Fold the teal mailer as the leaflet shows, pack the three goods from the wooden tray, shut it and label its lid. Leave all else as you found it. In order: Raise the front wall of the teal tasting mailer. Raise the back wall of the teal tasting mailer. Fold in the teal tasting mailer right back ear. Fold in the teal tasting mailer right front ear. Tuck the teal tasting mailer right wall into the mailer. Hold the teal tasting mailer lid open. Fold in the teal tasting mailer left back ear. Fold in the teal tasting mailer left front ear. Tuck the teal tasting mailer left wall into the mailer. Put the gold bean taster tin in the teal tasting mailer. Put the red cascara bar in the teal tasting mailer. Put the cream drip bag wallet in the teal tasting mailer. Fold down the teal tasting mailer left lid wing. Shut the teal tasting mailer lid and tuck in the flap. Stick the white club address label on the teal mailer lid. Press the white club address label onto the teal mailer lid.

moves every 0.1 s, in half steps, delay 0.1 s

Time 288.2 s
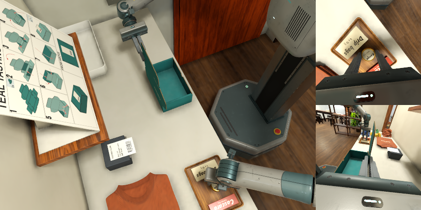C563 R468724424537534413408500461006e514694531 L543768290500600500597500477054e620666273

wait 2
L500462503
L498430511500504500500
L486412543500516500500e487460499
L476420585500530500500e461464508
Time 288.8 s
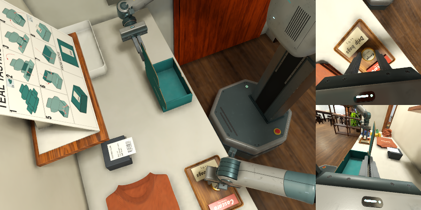C563 R468724424537534413408500461006e514694531 L543762290500600500597500476054e621665272

L459436632498546499500e422472522
L447450666498558499500e395482535
L440460687500566500500e374492549
L438462695500570500500e362494563
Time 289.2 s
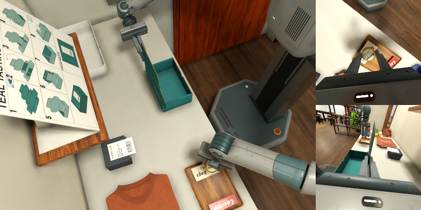C563 R468724424537534413408500461006e514695531 L536752310500600500588500453054e612659274

L439464697500572500500e357490574
L441464698500572500500e353490589
L441466698501570498500e355492601
Re500502494 L438466698503566500500e357490614
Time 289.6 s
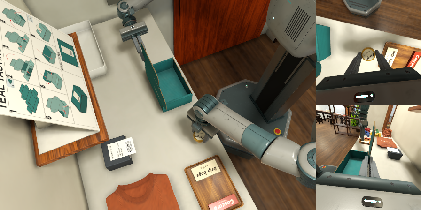C563 R468724424537534413408500461006e514695531 L526746341500600499564499423054e590658285

L438474698503552500500
L438482698502538501500
L435488698
L434492700
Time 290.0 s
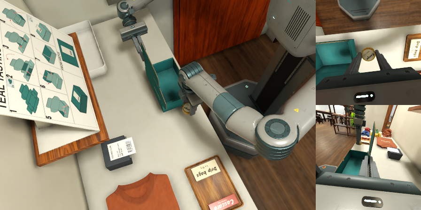C563 R468724424537534413408500461006e514695531 L515742372501600500540499408054e568657303

L435496698
L437502693
L448520665
L459544629
